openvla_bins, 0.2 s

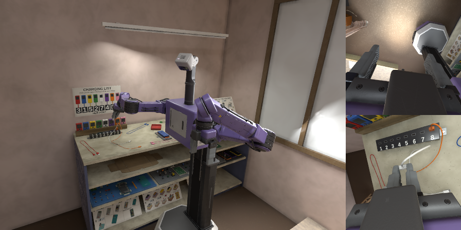R -493 14 1736, -51 75 41, 77 19 61, 15. L 115 164 833, -4 95 30, -51 -28 81, 94. Base. Camera 753, 4 -95 -30

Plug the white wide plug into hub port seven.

122 152 157 158 140 115 0 128 128 128 128 128 128 255 128 128 128
